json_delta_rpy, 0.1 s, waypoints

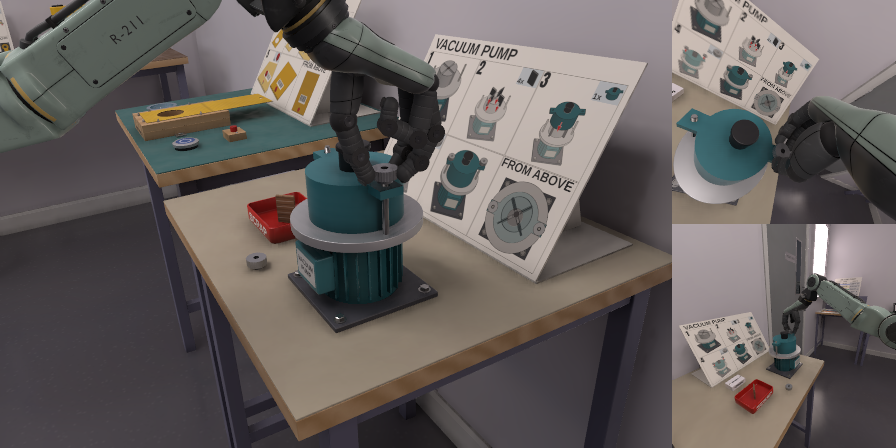R 665 -222 196, 0 0 -100, 98 -22 0, 20, tips 19 35 148, 30 74 149, 8 75 149, -13 52 67. Base. Camera 344 -696 405, 43 79 -44, 86 -50 -6

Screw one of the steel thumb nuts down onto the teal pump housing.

{"arm": {"position": {"x": 18.0, "y": 7.7, "z": 2.1}, "rotation": {"roll": 0.0, "pitch": -0.1, "yaw": 0.1}, "grip": 0.07, "thumb": {"thumb_x": 0.8, "thumb_y": 4.5, "thumb_z": -0.9}, "index": {"index_x": -0.5, "index_y": -1.5, "index_z": -0.1}, "middle": {"middle_x": 0.0, "middle_y": -1.8, "middle_z": -0.1}, "ring": {"ring_x": 0.0, "ring_y": -0.9, "ring_z": -0.1}}, "base": {"forward": -0.3, "left": 0.0, "turn_left": -0.1}}
